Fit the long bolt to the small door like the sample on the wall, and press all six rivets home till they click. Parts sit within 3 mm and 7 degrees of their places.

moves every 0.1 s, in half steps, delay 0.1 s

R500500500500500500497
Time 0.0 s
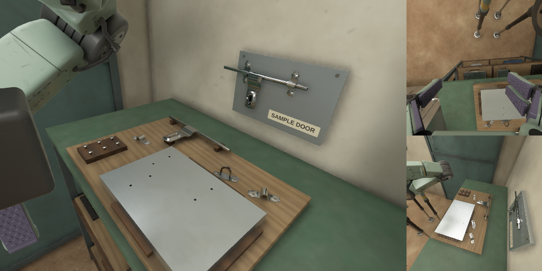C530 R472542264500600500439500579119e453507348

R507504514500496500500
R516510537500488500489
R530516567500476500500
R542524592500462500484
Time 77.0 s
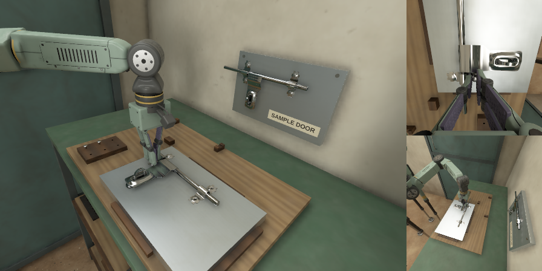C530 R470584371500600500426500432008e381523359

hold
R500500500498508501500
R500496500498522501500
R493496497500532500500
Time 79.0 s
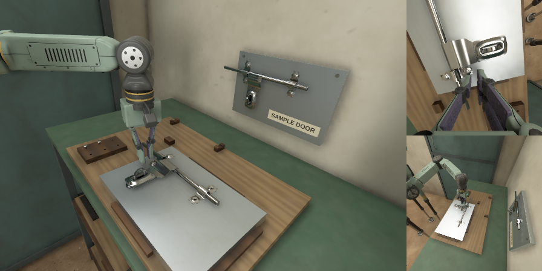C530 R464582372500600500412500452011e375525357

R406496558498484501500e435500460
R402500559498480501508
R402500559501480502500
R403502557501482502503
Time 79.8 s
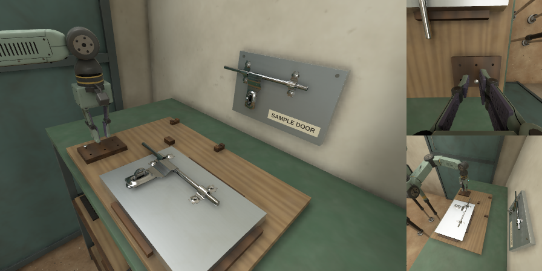C530 R426582394500600500426500433021e352528342

R495524503
R500512500
hold
hold
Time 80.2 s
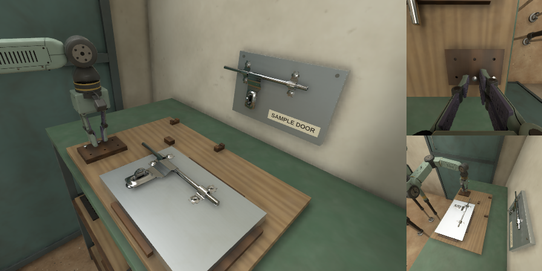C530 R424587395500600500426500433021e351531342

hold
R500500500500500500479
hold
hold
hold
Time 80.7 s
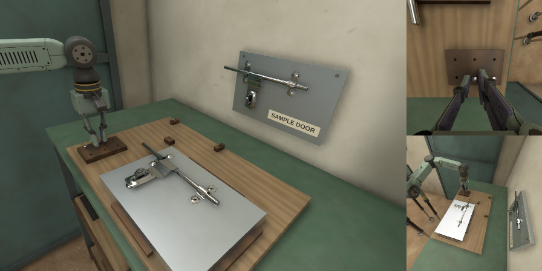C530 R424587395499600500426500433012e351531342

hold
hold
hold
hold
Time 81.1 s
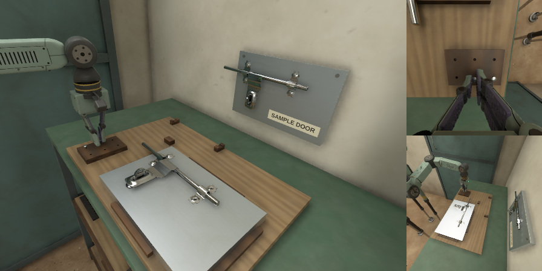C530 R424587395499600500426500433007e351531342

R500494500
R500486500
R507476495
R516466491
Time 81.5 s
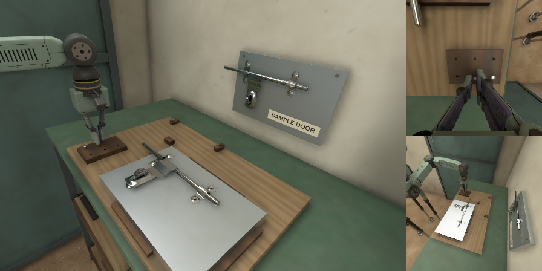C530 R424585395499600500426500432007e351530342

R538462478
R570464461
R592474450
R602484444
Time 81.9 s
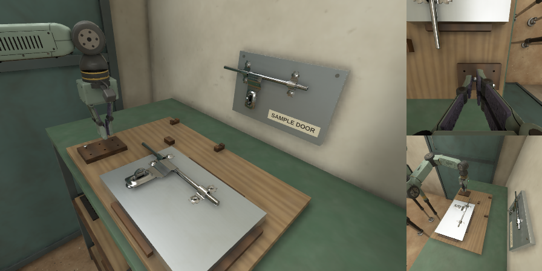C530 R436577389499600500426500432007e356525344

R605494441
R607498440
R609500439
R605500441
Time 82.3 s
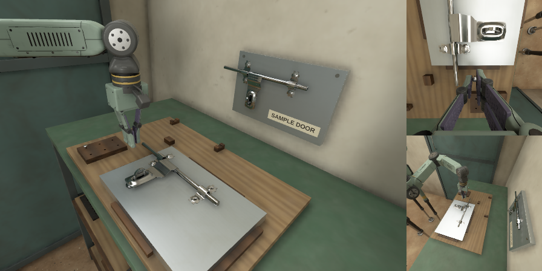C530 R462576374499600500426499432007e374519355

R605500441
R607500443e595510539
R610500441e601518537
R605500441e604506523
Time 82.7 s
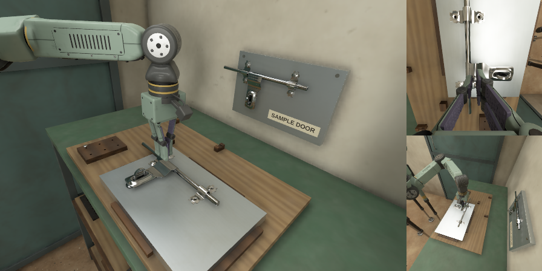C530 R482575363499600500426499433007e390519361

R601502442e603494511
R596504448
R576510459
R551520472
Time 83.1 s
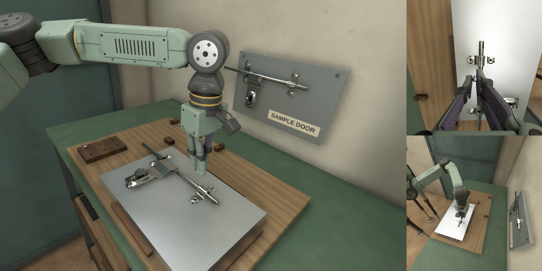C530 R504576351499600500426499433007e413519364

R524522486
R509514496
hold
hold
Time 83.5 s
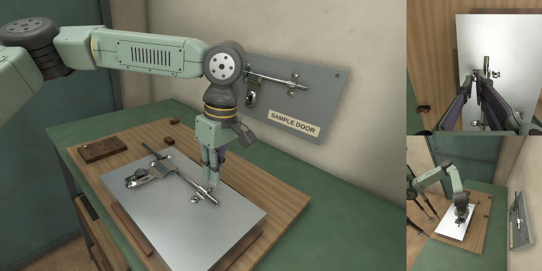C530 R509580348499600500426500432007e420520364

hold
R500508500
R500516500
R500518500
R499514498
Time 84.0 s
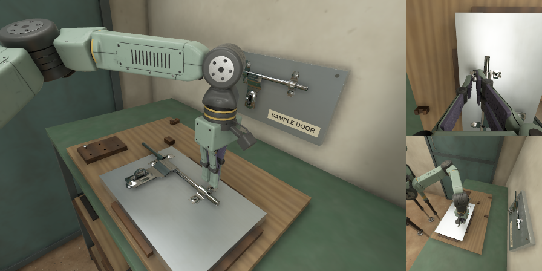C530 R509581349499600500426500432007e420521365

R499510498
R500508500
hold
hold
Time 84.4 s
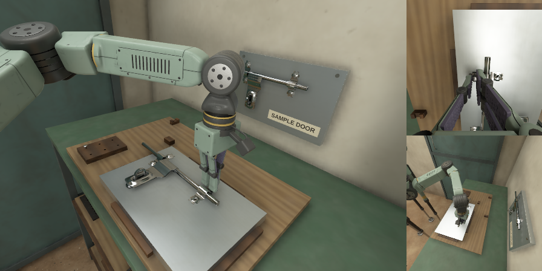C530 R509584348500600500426500433007e420522365

hold
R501500502500500500510
R501500502500500500505
R501496502
R500492503
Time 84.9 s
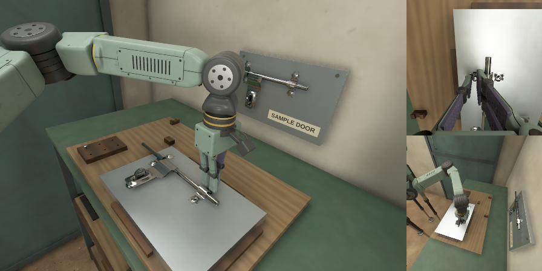C530 R509584349500600500426500433012e420522365

R500494514
R499500527
R499510520
R500516507
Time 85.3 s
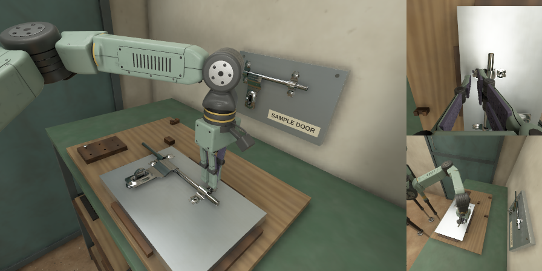C530 R509583352500600500426500433012e420522365

R500518500
R500516500
R500514500
hold
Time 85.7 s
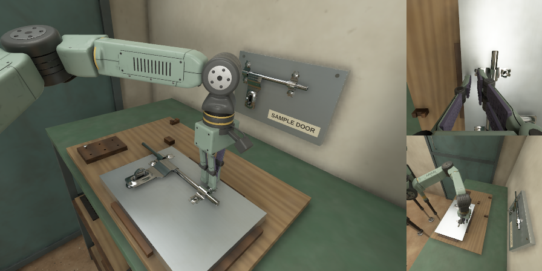C530 R509585353500600500426500433012e420523366

hold
R500502500
R498488501
R491472504
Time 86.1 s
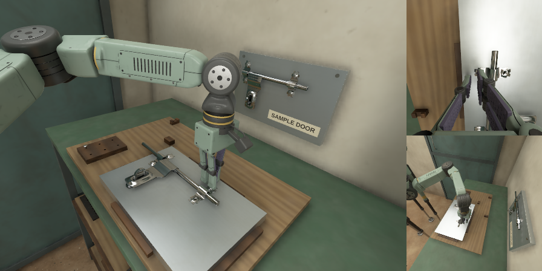C530 R509585353500600500426499433012e420523366

R476460507
R443466520
R410476536500500500503
R387486544
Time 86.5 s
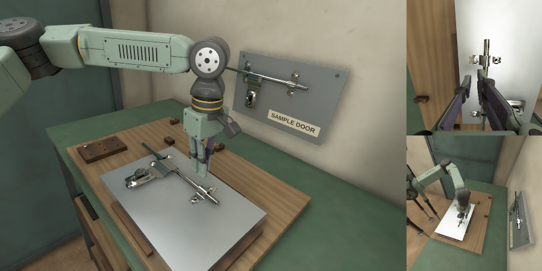C530 R500578356500600500426500433012e413520365

R381496546500500500503
R379502547
R376502550
R379500547
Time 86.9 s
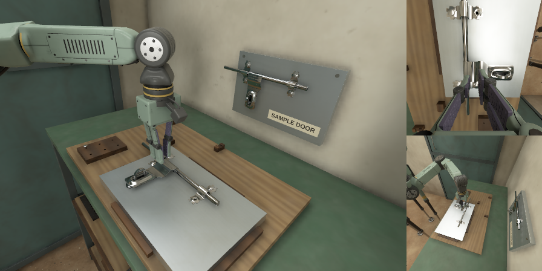C530 R474577366501600500426501432016e387522361

R379500547498500501503
R378500548
R379500547
R381502546
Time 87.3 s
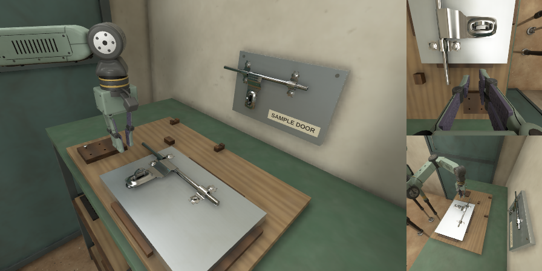C530 R447577377501600500426500432019e363526351

R381506546
R390516545
R407526538501498502503
R443538523
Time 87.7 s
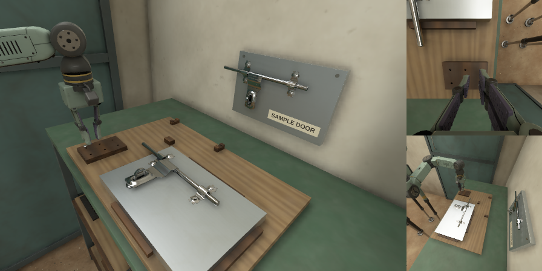C530 R422579386501600500426500432019e348532339

R475544510
R492532503
R500512503
hold
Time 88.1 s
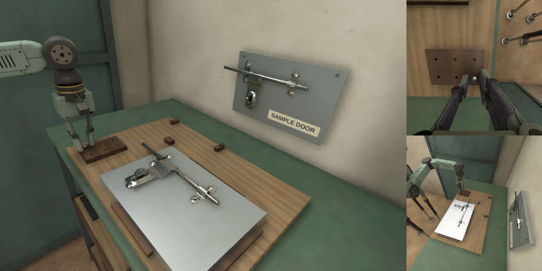C530 R417587388500600500427500432022e344536336

hold
hold
R500500500500500500478
hold
hold
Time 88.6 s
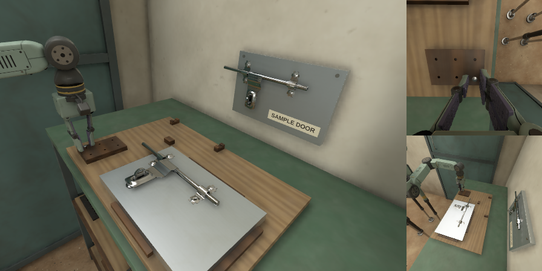C530 R417587389500600500427500432020e344536336

hold
hold
hold
hold
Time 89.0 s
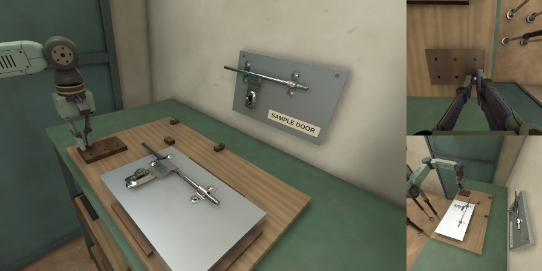C530 R417587389500600500427500432007e344536336

hold
R500496500
R500488500
R505474497
